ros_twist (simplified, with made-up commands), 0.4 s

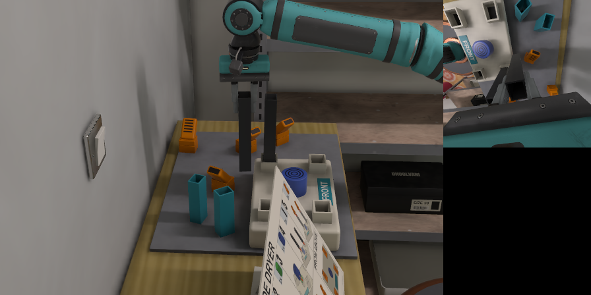R 664 -178 264, 0 -1 -100, 99 -15 0, 29. Base. Camera 892 1083 873, -12 -86 -49, -99 15 -2

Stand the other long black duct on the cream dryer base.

twist: {linear: {x: -0.035, y: 0.230, z: 0.050}, angular: {x: 0.00, y: 0.00, z: -0.14}}
gripper: {position: 0.024}
cmd_vel: {linear: {x: 0.000, y: 0.000}, angular: {z: 0.000}}
